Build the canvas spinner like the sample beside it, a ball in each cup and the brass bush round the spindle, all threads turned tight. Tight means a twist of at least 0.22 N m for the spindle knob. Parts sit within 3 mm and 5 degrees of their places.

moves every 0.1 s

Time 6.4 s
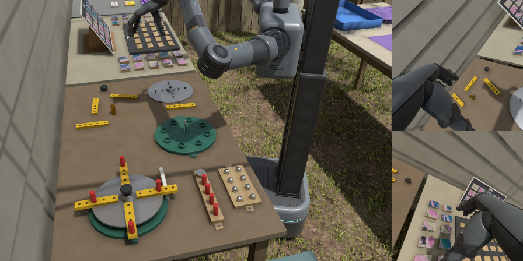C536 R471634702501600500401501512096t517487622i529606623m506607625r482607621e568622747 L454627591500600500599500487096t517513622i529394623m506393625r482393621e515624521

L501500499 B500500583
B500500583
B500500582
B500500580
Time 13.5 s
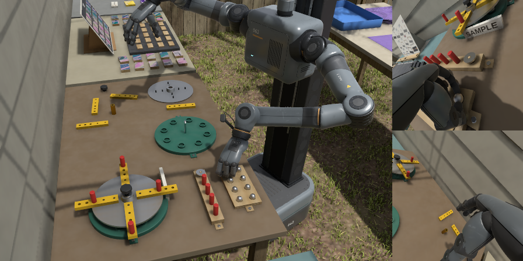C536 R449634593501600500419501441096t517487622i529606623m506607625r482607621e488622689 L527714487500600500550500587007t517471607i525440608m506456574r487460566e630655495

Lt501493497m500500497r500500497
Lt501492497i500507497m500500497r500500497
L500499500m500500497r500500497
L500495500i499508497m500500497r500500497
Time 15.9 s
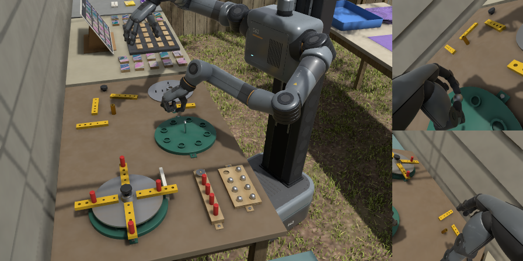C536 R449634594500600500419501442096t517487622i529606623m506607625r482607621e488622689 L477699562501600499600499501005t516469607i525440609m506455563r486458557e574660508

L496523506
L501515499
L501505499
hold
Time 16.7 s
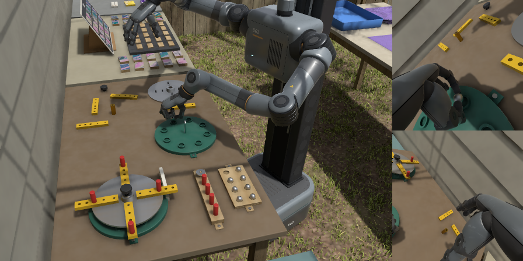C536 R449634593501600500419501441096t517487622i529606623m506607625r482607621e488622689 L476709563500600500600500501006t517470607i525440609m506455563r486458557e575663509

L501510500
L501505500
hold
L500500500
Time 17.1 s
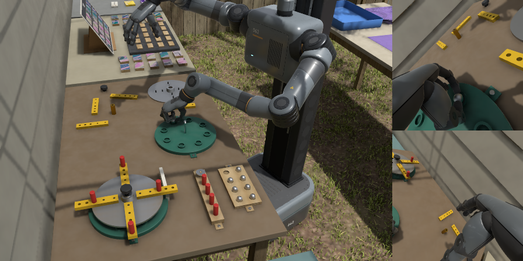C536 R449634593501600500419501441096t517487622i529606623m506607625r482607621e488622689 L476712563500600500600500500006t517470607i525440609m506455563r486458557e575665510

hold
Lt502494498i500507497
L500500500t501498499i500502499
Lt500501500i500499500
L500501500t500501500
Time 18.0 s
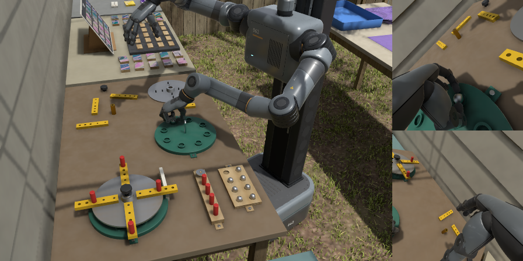C536 R449634593501600500419501441096t517487622i529606623m506607625r482607621e488622689 L476712563500600500600500500012t517474607i525436609m506455563r486458557e575665510

L500498500t500503500
L500494500t500499500
L501489500m500501505r500501504
L502477498m500500506r500502506
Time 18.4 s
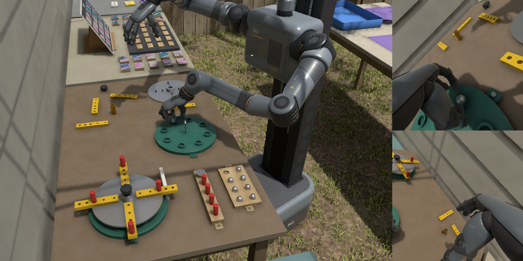C536 R449634593501600500419501441096t517487622i529606623m506607625r482607621e488622689 L477708563500600500600500500014t517474607i526433609m506456566r487458559e575664510

L505466494m500500506r500502507
L514465483m500500506r500501505
L525473471m500501505r500500504e527485477
L531483463m500501504e537486475
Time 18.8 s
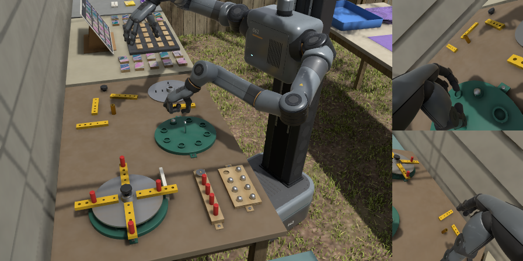C536 R449634594501600500419501441096t517487622i529606623m506607625r482607621e488622689 L484695554499600500600501500013t517474607i526433609m506456573r487460566e581658503

L533491460e543488477
L534496459
L534499460
L534500461
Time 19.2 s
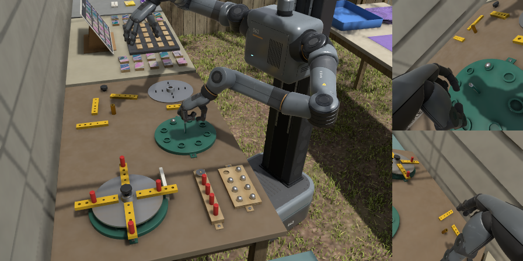C536 R449634593501600500419501441096t517487622i529606623m506607625r482607621e488622689 L497693538499600500600501501013t517474607i526433609m506456575r487460566e601653494

L533500460
L533500460
L534500460
L534500460e545470501
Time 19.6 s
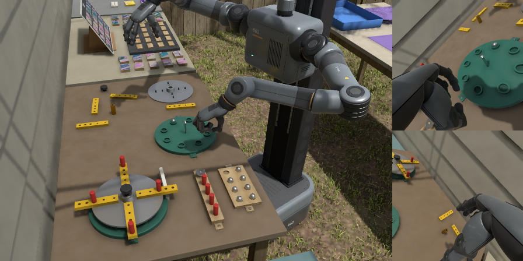C536 R449634593501600500419501441096t517487622i529606623m506607625r482607621e488622689 L513693518500600500600500500013t517474607i526433609m506456575r487460566e623645491

L534500460
L533502461
L533505461
L532510461
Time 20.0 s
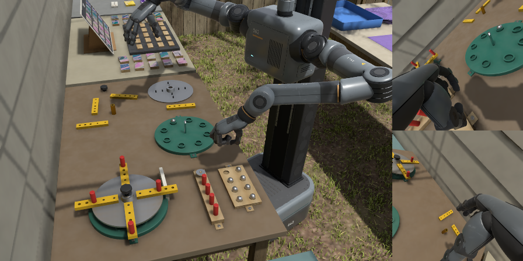C536 R449634593501600500419501441096t517487622i529606623m506607625r482607621e488622689 L528695500500600500600500501013t517474607i526433609m506456575r487460566e639631494

L530517464
L523530473
L515539481
L507536491
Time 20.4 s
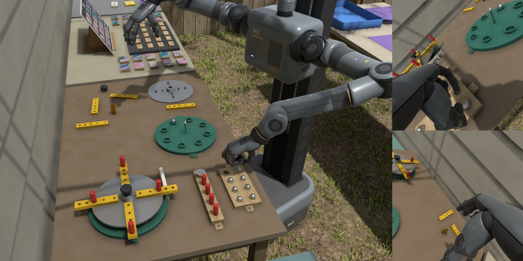C536 R449634593501600500419501441096t517487622i529606623m506607625r482607621e488622689 L536707490500600500600500501013t517474607i526433609m506456575r487460566e645629497

L502526498
L501514500
hold
hold
hold
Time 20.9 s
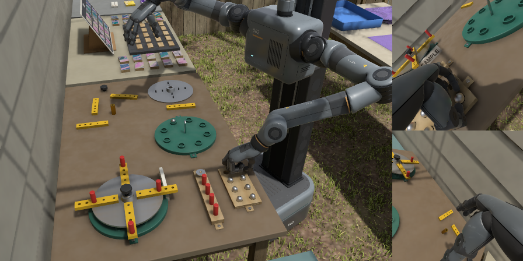C536 R449634593501600500419501442096t517487622i529606623m506607625r482607621e488622689 L537714489500600500600500501013t517474607i526433609m506456575r487460567e644633496

L499501501t500498500i500503500
L499502501t500495500i499505500
hold
Li499505500
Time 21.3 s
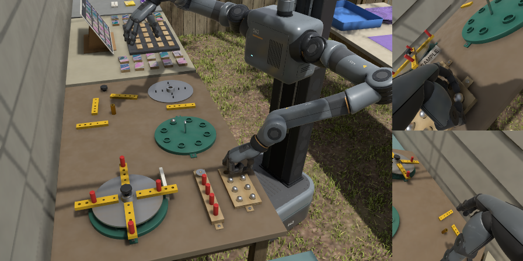C536 R449634593501600500419501441096t517487622i529606623m506607625r482607621e488622689 L537714489500600500600500501007t517470607i525437609m506456575r487460567e644633496

Lt500503500i499505500
Lt500502499i500501499
Lt501497498i500503498m500500498r500500498
Lt501492497i499504497m500500497r500500497
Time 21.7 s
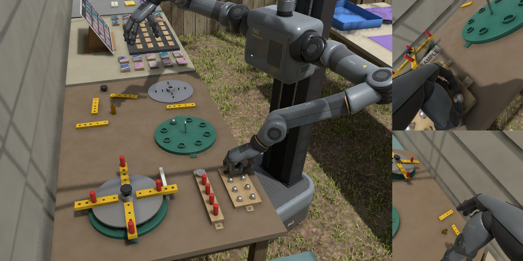C536 R449634593501600500419501441096t517487622i529606623m506607625r482607621e488622689 L537714489500600500600500501007t517472607i525440608m506456574r487460566e644633496

Lt501492497i499506497m500500497
L500499500t501492498i499507497m500500497r500500497
L500495500m500500497r500500497
L500489500i499508497m500500497r500500497
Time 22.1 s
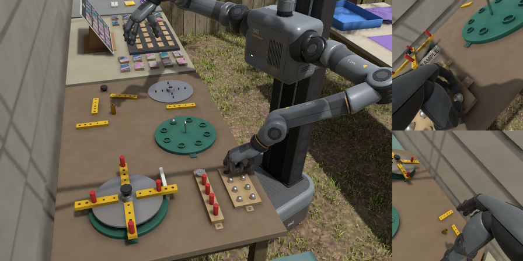C536 R449634593501600500419501441096t517487622i529606623m506607625r482607621e488622689 L537714489500600500600500501005t517470607i525440609m506456570r487460562e644633496

L498479501t502492497m500500497r500500497
L495471504i499509496m500500497
L483471515m500500497r500499497
L470477525
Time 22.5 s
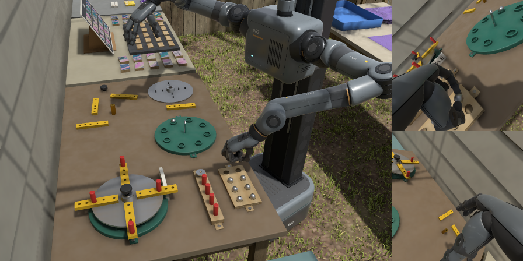C536 R449634593500600500419501441096t517487622i529606623m506607625r482607621e488622689 L533703492500600500600500501005t517470607i525441609m506456566r487459559e644629496

L462488532t502491497m500499498e473524489
L459496533m500499498r500499499
L458499534
L459500534
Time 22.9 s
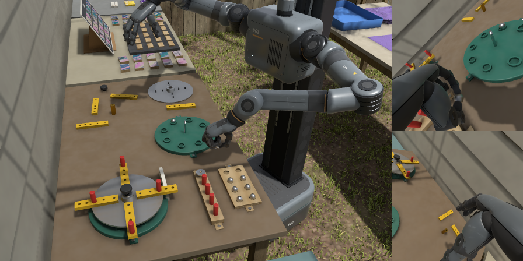C536 R449634593500600500419501441096t517487622i529606623m506607625r482607621e488622689 L516700507500600500600500501005t517470608i525440609m506455564r487458557e629642492

L459500534
L459500535
L459500534
L460500534e452514508
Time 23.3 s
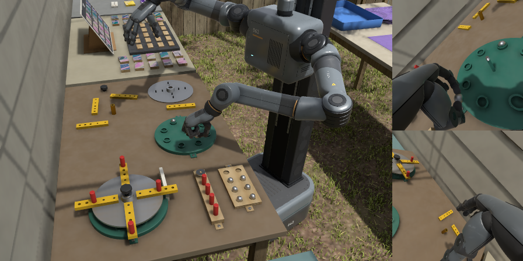C536 R449634593500600500419501442096t517487622i529606623m506607625r482607621e488622689 L500700520501600500600499501005t517470608i525440609m506455564r487458557e608654493

L460499534e452510511
L459499534e453509515
L459501535e453508519
L461504533e456506521
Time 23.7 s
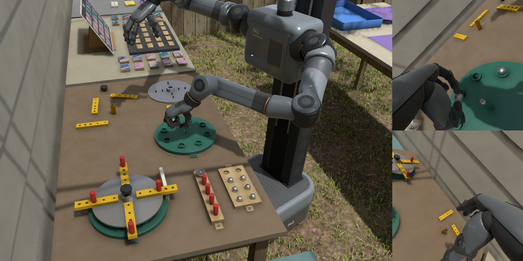C536 R449634593500600500419501441096t517487622i529606623m506607625r482607621e488622689 L482700536501600500600499501005t516470608i525440609m506455564r487458557e587657500

L464513530
L470522525
L483526515
L494524504
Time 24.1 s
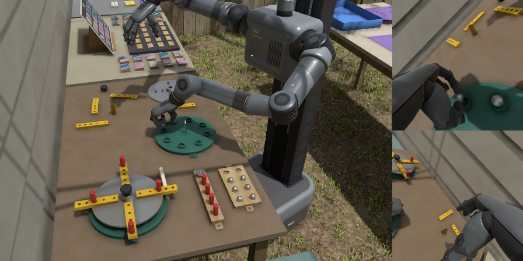C536 R449634594500600500419501442096t517487622i529606623m506607625r482607621e488622689 L468706549501600500600499500005t516470608i525440609m506455564r487458557e574661509

L500514499
L502505499
hold
hold
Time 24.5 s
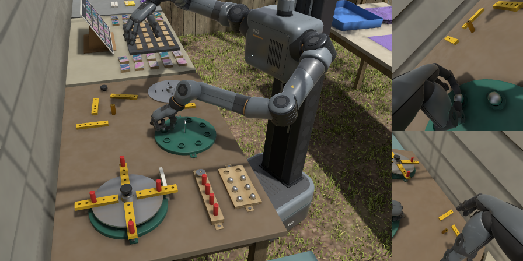C536 R449634593500600500419501441096t517487622i529606623m506607625r482607621e488622689 L467712549500600500600500500005t516470608i525440609m506455564r487458557e574663510

L500500500t502494497i500507496
L500501499t501498499i500502499
Lt500501500i500499500
Lt500501500i500498500
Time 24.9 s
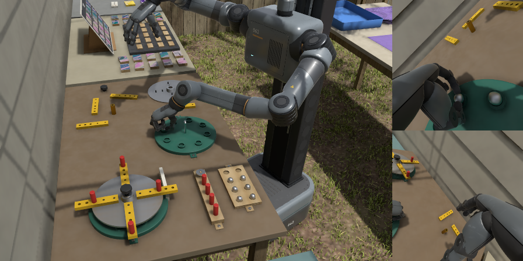C536 R449634593501600500419501441096t517487622i529606623m506607625r482607621e488622689 L467712549500600500600500500006t516470608i525440609m506455564r487458557e574663510

Lt500502500i500498500
Lt500503500i500497500
L500500500t500505501i500494500m500500502r500501501
L500499500t501503500i501494500m500501506r500501505
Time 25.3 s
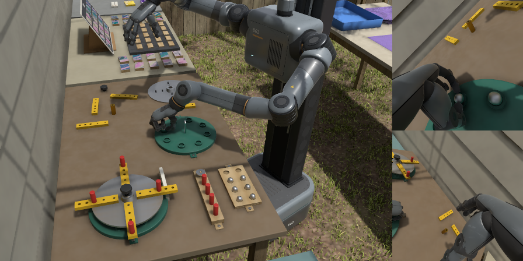C536 R449634593501600500419501441096t517487622i529606623m506607625r482607621e488622689 L467712549500600500600500500011t516474608i525436609m506455564r487458557e574663510

L500495500m500500506r500501505
L501489500t501500500i500499500m500500506r500501506
L504477497t500498500i500501500m500500505r500501505
L509468491m500500504
